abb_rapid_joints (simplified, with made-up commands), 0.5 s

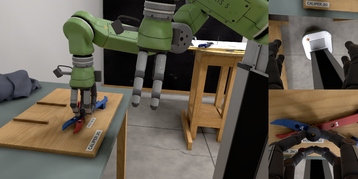R joints -17 -9 39 71 135 127 -106, 461 -84 52, 0 0 -100, -20 -98 0, 23, tips 18 -19 145, 18 20 146, -18 6 141, -18 -4 140. L joints -24 -57 73 102 124 148 -137, 303 81 195, 6 -10 -99, -23 -97 9, 126, tips 18 74 147, 18 -74 147, -18 -74 147, -18 74 147. Torso joints 787. Base. Camera 396 509 349, -14 -93 -35, -99 13 4
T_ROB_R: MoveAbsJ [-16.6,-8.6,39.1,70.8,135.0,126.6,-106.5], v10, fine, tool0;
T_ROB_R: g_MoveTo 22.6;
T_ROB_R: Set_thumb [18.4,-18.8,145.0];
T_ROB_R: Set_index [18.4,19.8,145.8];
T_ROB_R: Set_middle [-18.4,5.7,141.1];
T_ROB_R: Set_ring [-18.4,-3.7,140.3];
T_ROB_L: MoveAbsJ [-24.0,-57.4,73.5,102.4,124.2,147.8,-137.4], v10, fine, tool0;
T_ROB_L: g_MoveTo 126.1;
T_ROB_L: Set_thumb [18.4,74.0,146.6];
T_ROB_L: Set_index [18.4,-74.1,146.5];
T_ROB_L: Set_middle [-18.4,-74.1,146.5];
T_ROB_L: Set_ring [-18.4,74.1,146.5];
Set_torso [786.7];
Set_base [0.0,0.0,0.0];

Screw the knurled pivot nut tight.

T_ROB_R: MoveAbsJ [-17.4,-5.3,34.8,72.2,134.6,127.6,-76.6], v40, fine, tool0;
T_ROB_R: g_MoveTo 7.7;
T_ROB_R: Set_thumb [18.4,14.5,126.3];
T_ROB_R: Set_index [18.4,-28.3,113.7];
T_ROB_R: Set_middle [-18.4,-25.2,120.1];
T_ROB_R: Set_ring [-18.4,26.3,118.4];
T_ROB_L: MoveAbsJ [-24.0,-57.4,73.5,102.3,124.2,147.8,-137.4], v10, fine, tool0;
Set_base [0.2,0.1,0.0];
